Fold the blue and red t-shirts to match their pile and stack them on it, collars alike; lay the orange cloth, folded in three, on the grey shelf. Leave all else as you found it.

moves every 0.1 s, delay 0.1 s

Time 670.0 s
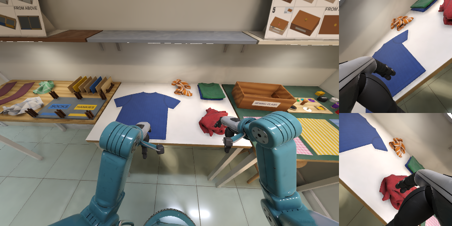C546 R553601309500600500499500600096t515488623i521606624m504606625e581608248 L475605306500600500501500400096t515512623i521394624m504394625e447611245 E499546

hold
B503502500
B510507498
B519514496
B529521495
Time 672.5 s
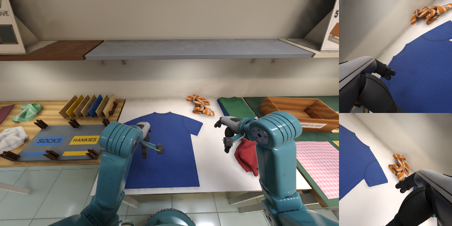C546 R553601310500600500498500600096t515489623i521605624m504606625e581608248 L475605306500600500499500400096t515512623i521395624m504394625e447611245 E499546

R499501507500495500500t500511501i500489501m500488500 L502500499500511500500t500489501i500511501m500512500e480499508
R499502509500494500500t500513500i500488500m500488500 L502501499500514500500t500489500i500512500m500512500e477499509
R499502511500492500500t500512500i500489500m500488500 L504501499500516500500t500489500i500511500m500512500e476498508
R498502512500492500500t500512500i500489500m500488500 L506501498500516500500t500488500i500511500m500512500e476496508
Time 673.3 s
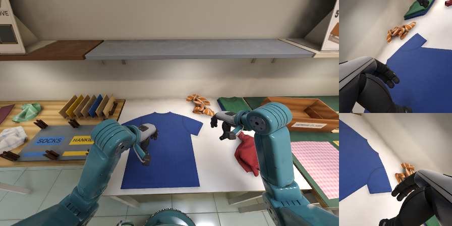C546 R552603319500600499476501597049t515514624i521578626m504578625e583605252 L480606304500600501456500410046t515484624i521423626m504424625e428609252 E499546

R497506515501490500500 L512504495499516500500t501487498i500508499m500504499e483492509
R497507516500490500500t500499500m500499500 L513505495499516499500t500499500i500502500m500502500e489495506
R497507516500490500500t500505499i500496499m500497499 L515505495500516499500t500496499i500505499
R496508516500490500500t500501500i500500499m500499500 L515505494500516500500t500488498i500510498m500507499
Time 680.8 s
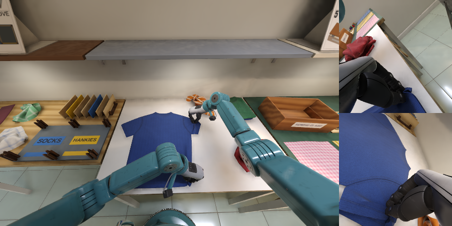C546 R538636360505600497415506552000t515539625i521550625m505549625e571588282 L520636279494600500400494495000t515461625i522448626m505450625e435607258 E499546

R501496499t504533484 L498498500
R501491500 L498494500500500500500m500511494
R499487500 L498491500500500498500
R497485500501500500500 L498491500500500496500
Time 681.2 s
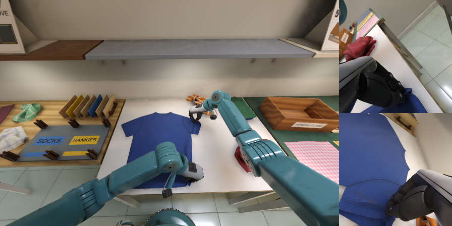C546 R538632359506600496415507552000t515540625i520550625m505549624e571587282 L520633279494600500400494495000t515461625i523449626m503450625e434606258 E499546

R495485499502500501500i498480490 L496492500500500494500
R494486498502500502500 L495494499501500492500
R493488498502500502500 L495496499501500492500
R492488498 L495497499500500493500
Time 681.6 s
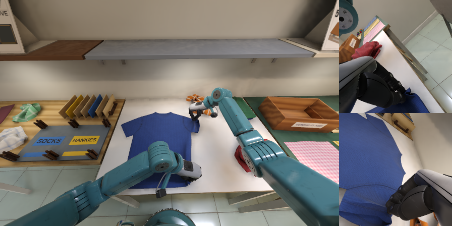C546 R537628359505600499415505552000t514542624i522548625m505546623e572588280 L518631279504600500400504495000t515461625i523449626m503450625e429607255 E499546

R492489498m500494497 L496498499500500495500
R493490498501499502500
hold
Lm502510495
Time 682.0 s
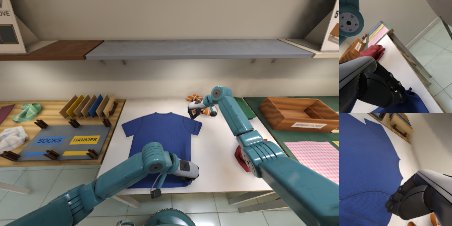C546 R535625358503600500414503552000t514545624i522547625m506547623e572588281 L518630279509600500401509495000t514461625i523449626m503450625e427607254 E499546

Rt503520491i498489494m499497498
hold
Rt503520491m499496498
Rt503520491 L501500499
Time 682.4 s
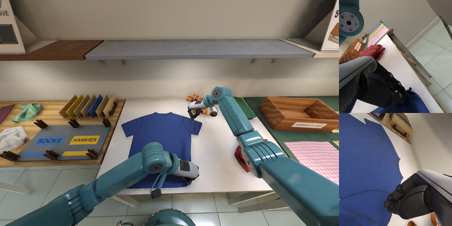C546 R535625358503600500414503552000t515548623i525545623m505548623e572588281 L518630279509600500401509495000t515461625i523449626m503450625e427607254 E499546

Rt502513494i495494498m500497499
Rt501504498i496499500m499500500
Rt500495501i497503501m499502501
Rt500494502i499502501m499503502
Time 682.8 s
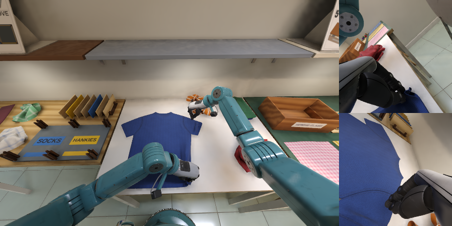C546 R535625358503600500414503552000t514548622i523548625m503548624e572588281 L518630279509600500400509495000t515461625i523449626m503450625e427608254 E499546

Rt500495501
Ri501502501
Rt500495500i501501500
Rt500497500i501500500
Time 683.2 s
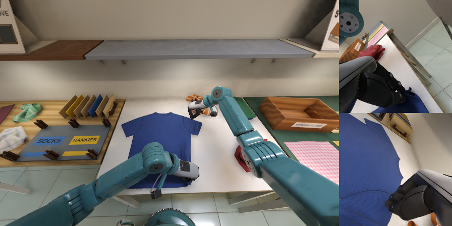C546 R535625358503600500414503552000t514547622i523550626m503549625e572588281 L518630279509600500400509495000t515461625i523449626m503450625e427608254 E499546

Rt499497500
Ri502503501m498503501
R501500500500504500500t499492501i501507502m499508502
R501500500500508500500t499479502i502518503m498519503
R503500499501513501500t499472502i501526502m499522502
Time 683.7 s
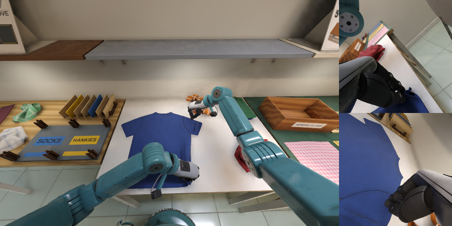C546 R535625358503600500416503555000t513543622i524552626m502553626e572589280 L518630279509600500400509495000t515461625i523449626m503450625e427608254 E499546

R503500498501516501500t500476501i501523501m500520501
R503501498500517501500t501486500i500515498m501513499
R503501499500518501500i498507498m502507499
R503501498500518501500i497502498
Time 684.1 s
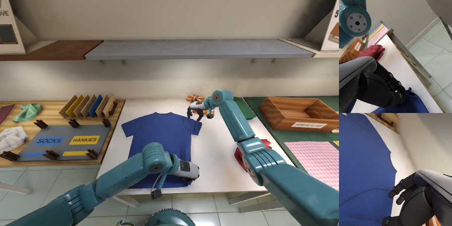C546 R536626358502600500431501573044t513517623i525576627m502576627e573594275 L518630279509600500400509495000t515461625i523449626m503450625e427608254 E499546

R503501498501518501500t501500500m501500499
R503501498501518500500
R503502498500518500500t501501501i499500500e502505493
R503502499500517500500m501500500
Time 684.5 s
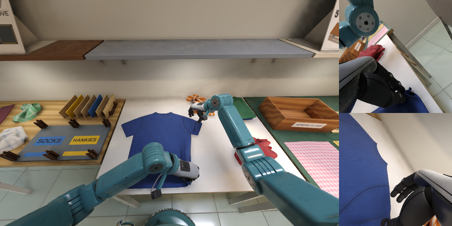C546 R538626357500600500454500589045t514516623i522577626m503577626e572598271 L518630279509600500400509495000t515461625i523449626m503450625e427608254 E499546

R503502499500517500500t501501501i499499500m501500500
R502502498500518500500e498504495 L500501500
R502502498500518500500e502501497
R504503498500518500500 L500500500
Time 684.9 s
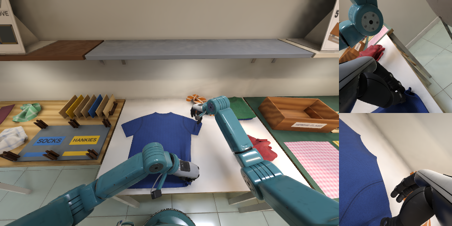C546 R539627357500600500479500598044t515517624i521576626m504577626e572599269 L518631279509600500401509495000t515461625i523449626m503450625e427607254 E499546

R503502498500518500500e498502499
R502502498499517500500e500500501
R503503499499517500500
R502503499499518500500e496499502
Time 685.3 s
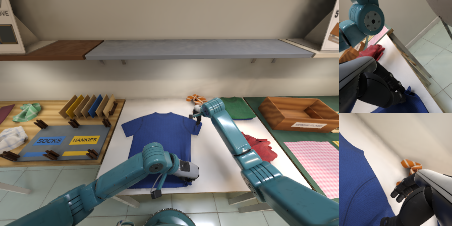C546 R540628356500600500505500600044t515517624i521576626m504577626e571600269 L518630279509600500400509495000t515461625i523449626m503450625e427608254 E499546

R502504498499518500500e499497505
R503504499499518500500e500495506
R502506499498517501500e498495506
R501511499498514501500e500495506
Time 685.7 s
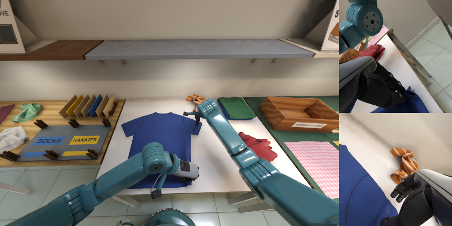C546 R541630355499600498531502595044t515517624i521576626m504577626e570598271 L518630279509600500400509495000t515461625i523449626m503450625e427607254 E499546

R501516499499510500500e502496504
R502515500500505500500e502499501
R500511500500502500500e500501499
R500507499
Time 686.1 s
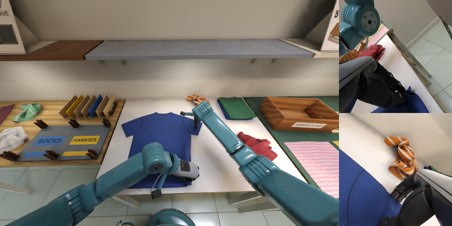C546 R542635355498600497543503590044t515517624i521576626m504577626e570597272 L518631279509600500400509495000t515461625i523449626m503450625e427608254 E499546

hold
hold
R499503499t500505500i500494500m500495500
R499503498
R499503497i500494500m500495500
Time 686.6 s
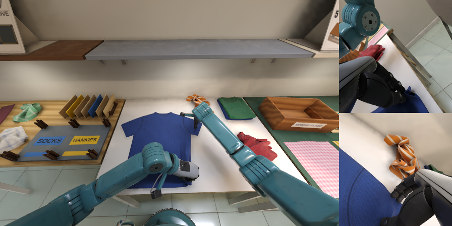C546 R542636355499600498544503590040t515519624i521574626m504574625e570597272 L518631279509600500400509495000t515461625i523449626m503450625e427608254 E499546

R499503497t500504500i500493500m500495500
R499503497t500504500i500493500m500495500
R499503497t500504500i500493499m500495500
R499504497t500505500i500497499m500495500
